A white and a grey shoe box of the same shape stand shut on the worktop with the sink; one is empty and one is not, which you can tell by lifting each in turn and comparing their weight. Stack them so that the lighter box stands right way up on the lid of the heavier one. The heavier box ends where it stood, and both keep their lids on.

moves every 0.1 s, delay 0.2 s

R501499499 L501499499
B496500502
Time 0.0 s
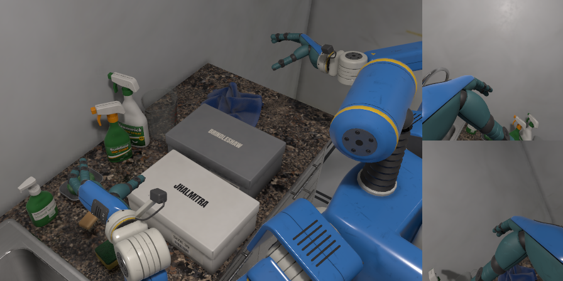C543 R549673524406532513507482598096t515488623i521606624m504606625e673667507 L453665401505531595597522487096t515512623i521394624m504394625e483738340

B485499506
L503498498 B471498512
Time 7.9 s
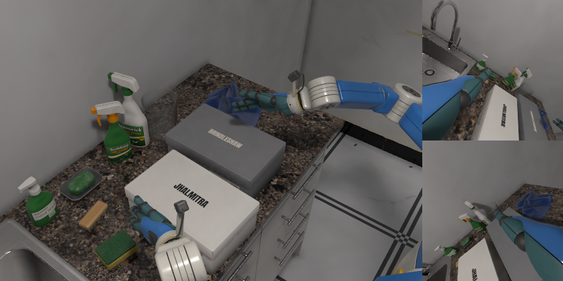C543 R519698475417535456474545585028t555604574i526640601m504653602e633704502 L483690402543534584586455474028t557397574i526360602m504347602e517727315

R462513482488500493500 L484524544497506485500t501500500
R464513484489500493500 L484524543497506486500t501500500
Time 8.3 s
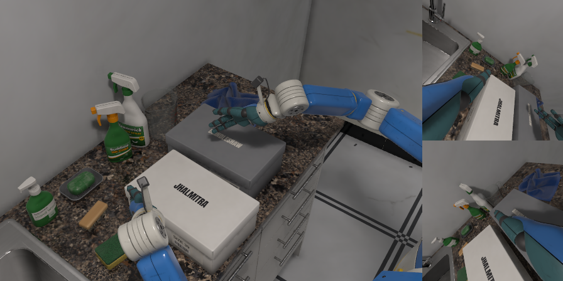C543 R504704468421536451479560577028t555604574i526640601m504653602e619705497 L477699418556528578572438470027t556396574i526360602m504347602e514725328

R485505493495500497500 L494510519499502494500i500497496
R495501496 L499503508
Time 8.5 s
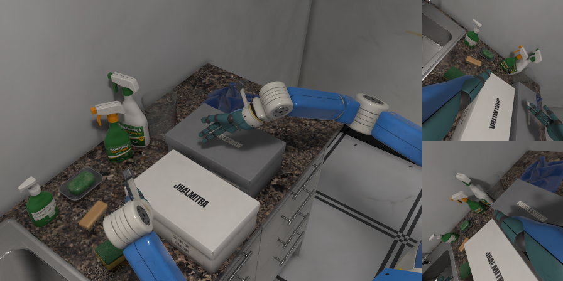C543 R495708464423536448484568571028t555604574i526640601m504653602e610706491 L473705428563523574563429468027t556396574i526360602m504347602e513721340

hold
L502498499
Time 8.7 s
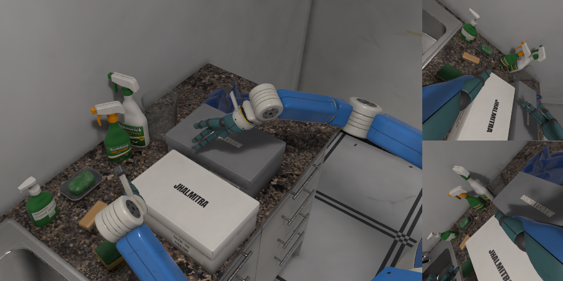C543 R492709463423536447485571569028t555604574i526640601m504653602e608706490 L471707431565521573560427468027t556396574i526360602m504347602e513721341

hold
hold
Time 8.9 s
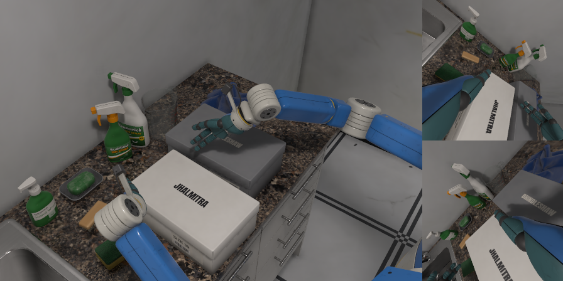C543 R492709463423536447485571569028t555604574i526640601m504653602e608706490 L472707432565521573560427468027t556396574i526360602m504347602e513721342

hold
R501499501 L502497500
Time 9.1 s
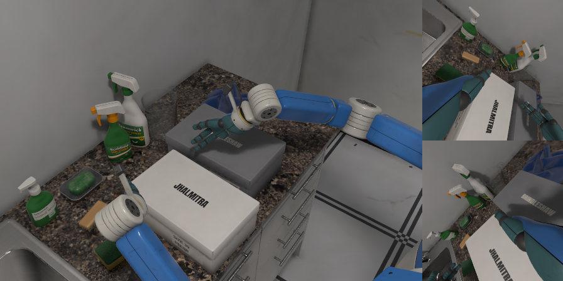C543 R492709463423536447485571569028t555604574i526640601m504653602e608706490 L472707432564521574560427468027t556396574i526360602m504347602e513721342

R502498501 L502496500
R502498501
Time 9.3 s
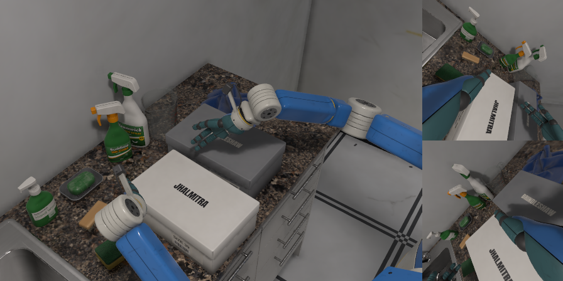C543 R492709463423536447485571569028t555604574i526640601m504653602e608706490 L471707432564521574560427468027t556396574i526360602m504347602e513721342

L502498500
hold
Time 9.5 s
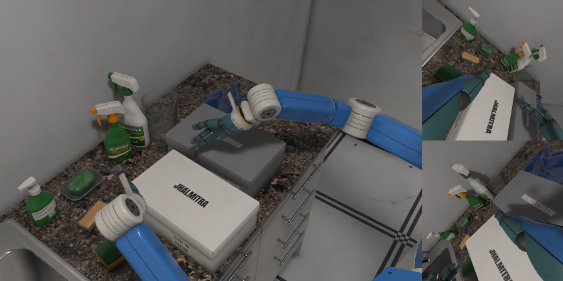C543 R492709463423536447485571569028t555604574i526641601m504653602e608706490 L471707432564521574560427468027t556396574i526360602m504347602e512721342

hold
R504504497499500500500 L504505498500501500500
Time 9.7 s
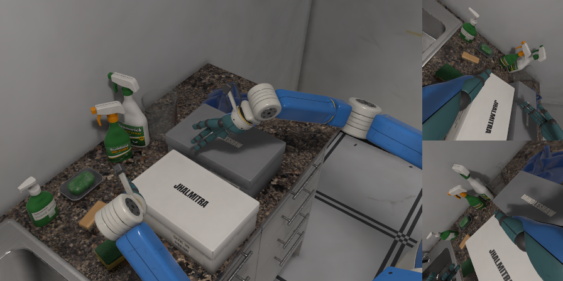C543 R492709464423536447485571569028t555604574i526641601m504653602e608706490 L472707432564521574560427468027t556396574i526360602m504347602e512721342

R507511493499501500500 L507513495499501500500
R508518492e506510502 L507519494
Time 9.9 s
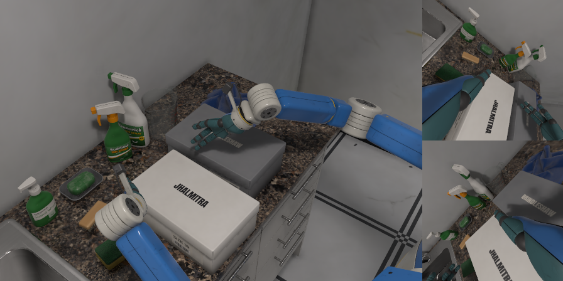C543 R492709463423536447485571569028t555604574i526641601m504653602e608706490 L472707432564521574560427468027t556396574i526360602m504347602e512721342

R506521494 L505521495
R505520499 L504520498
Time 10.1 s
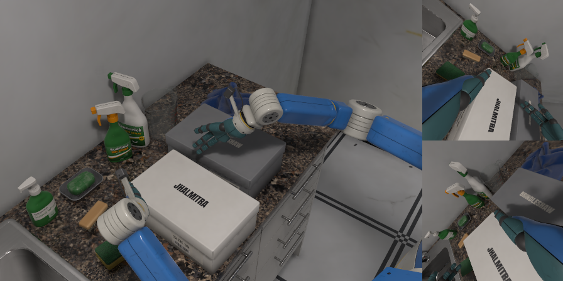C543 R494713461423535447485571569028t555604574i526641601m504653602e609708491 L473712430565521573560426468027t556396574i526360602m504347602e514724340

R506516504 L503515500
R509510509 L502510500
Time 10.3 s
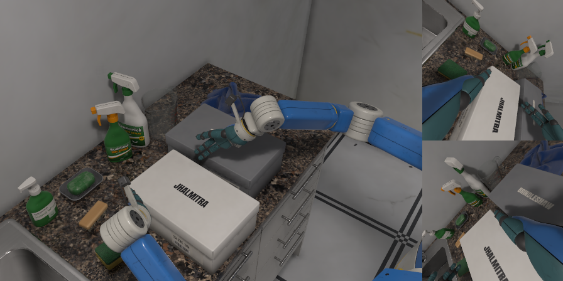C543 R494717461423535447486571569028t555604574i526641601m504653602e610710491 L474716430565521573560426468027t556396574i526360602m504347602e514726339

R512504513
R516501517m500501499 L502501500
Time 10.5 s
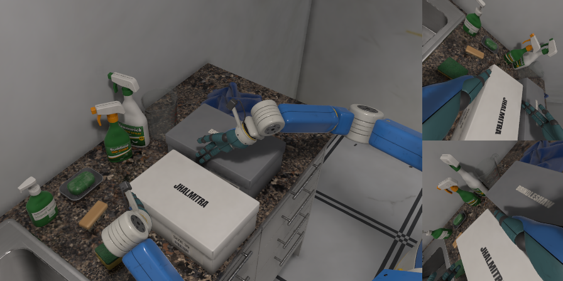C543 R495721462423535447486571569028t555604574i526641601m504653602e612712491 L474719430565521573560426468027t556396574i526360602m504347602e515728338

R519501520
R517501516m500502497 L503501500
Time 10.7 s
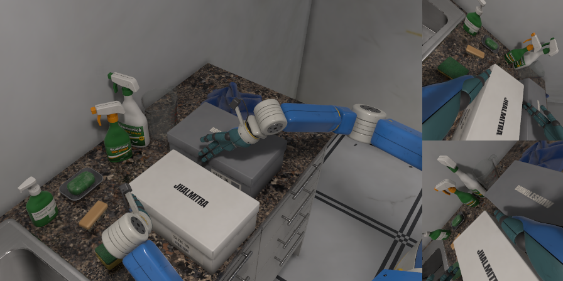C543 R499721465423535447485571569028t555604574i526641601m505652604e616713493 L474720429565521573560426468027t556396574i526360602m504347602e516729338

R514500508499498501500 L505500499
R513498493498495502500 L510499493
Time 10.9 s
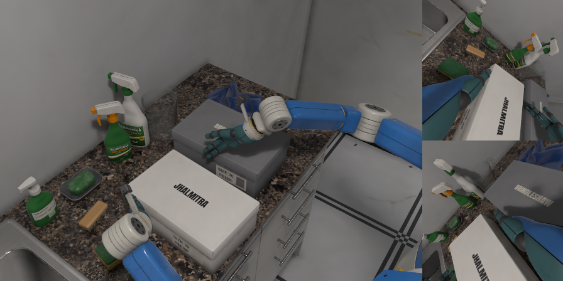C543 R502722469423535447486571569028t555604574i526641601m505653603e618714495 L474720429565521573560426468027t556396574i526360602m504347602e516729338

R516497479497491503500m499501500e512505504 L517497486
R518495469496488505500e514507504 L523497480
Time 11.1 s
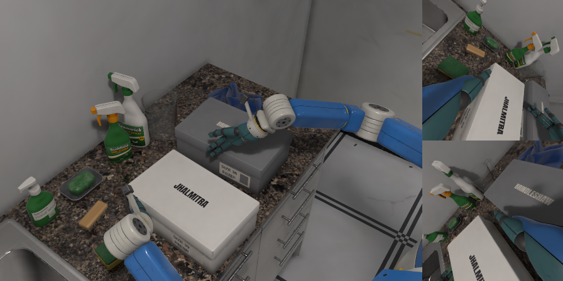C543 R504722470424534445483572568028t555604574i526641601m505653602e621715496 L475721429565521573560426468027t556396574i526360602m504347602e516730337

R520495466496487506500 L525497478
R518496470496488505500m500500499 L522498482500501500500
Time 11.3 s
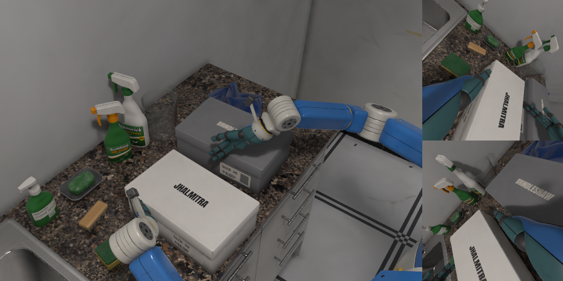C543 R507721464427531439477573565029t555604574i526641600m504655601e624716497 L479721426565521573560426468027t556396574i526360602m504347602e517732334

R514498478497490504500m500501498 L517498487
R508499489 L510498493
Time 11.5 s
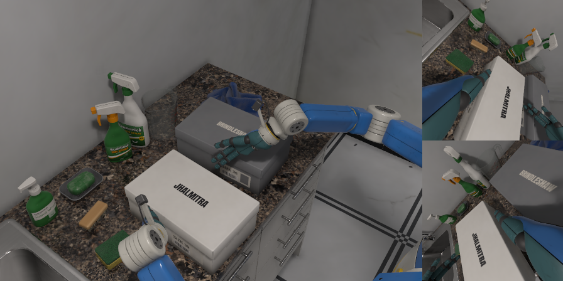C543 R512720456432526432468573560029t555604574i526641600m504654602e627718497 L484720421565522573560426469027t556396574i526360602m504347602e519735329

R503499496499498501500m500501498
Rm500501498
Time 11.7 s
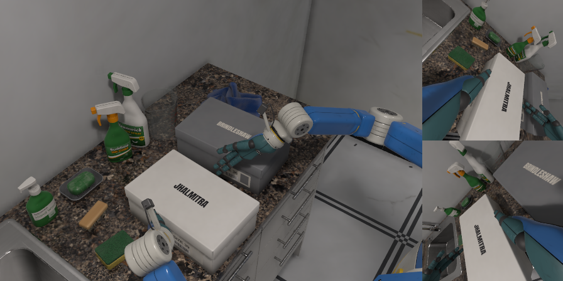C543 R514720452436523427463574556028t555604574i526641600m504652604e629720497 L487720419565521573560426468027t556396574i526360602m504347602e520737326

R501499500m500502497
hold
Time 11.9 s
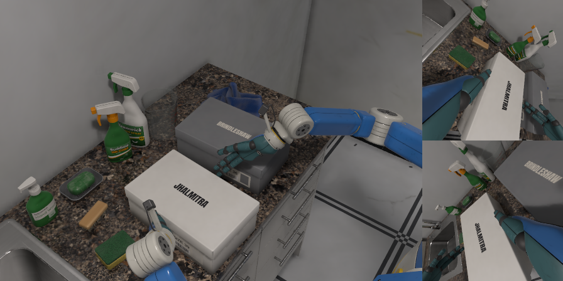C543 R514720452436522426462574556027t555604574i526641600m504651605e629720497 L487720419565521573560426468027t556396574i526360602m504347602e520737325

Rm500503496
R502501500 L502501499
R503509501501499500500 L502510500501499501500
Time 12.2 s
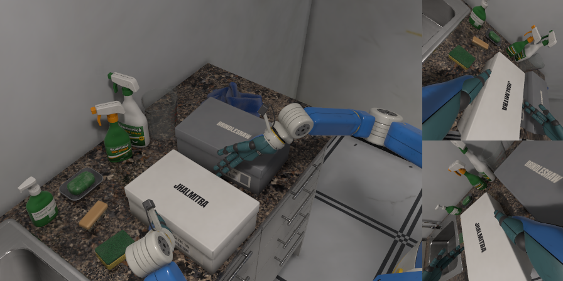C543 R514720452436522426462574556027t555604574i526641600m504651605e629720497 L487720419565521573560426468027t556396574i526360602m504347602e520737325

R504520502501498501500 L503520501
R505531502501497502500 L505531502502500501500
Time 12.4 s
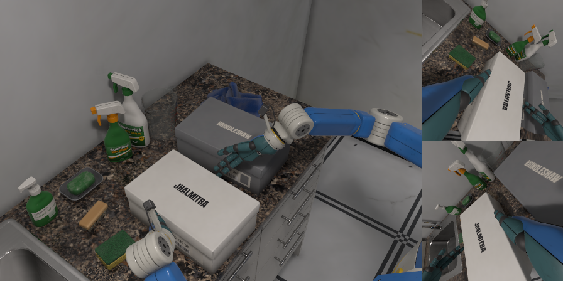C543 R514721452436522426462574556027t555604574i526641600m504651605e629721497 L487721418565521573560426468027t556396574i526360602m504347602e520737325

R504535500500497503500 L507534504
R500525495500498502500 L509525508501500501500
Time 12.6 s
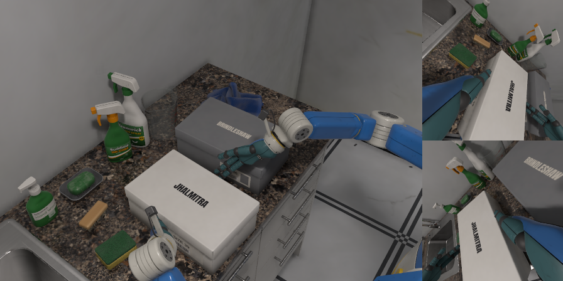C543 R515726452437523425460573556027t555604574i526641600m504651605e631723497 L487726419565521573561427468027t556396574i526360602m504347602e522740324

R495512491500499501500 L510512510
R493503489 L510504510
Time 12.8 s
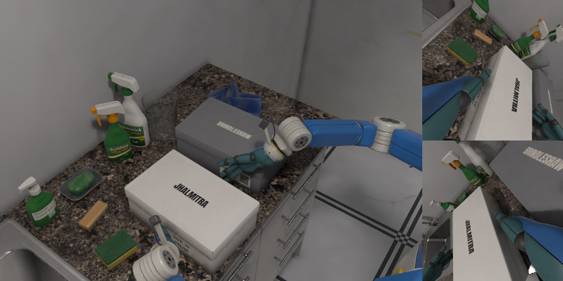C543 R516734452439521424458572555027t555604574i526641600m504651605e634727496 L489734420565521573561428467027t556396574i526360602m504347602e525744323

R494500490 L509500508
R495496492 L508496508
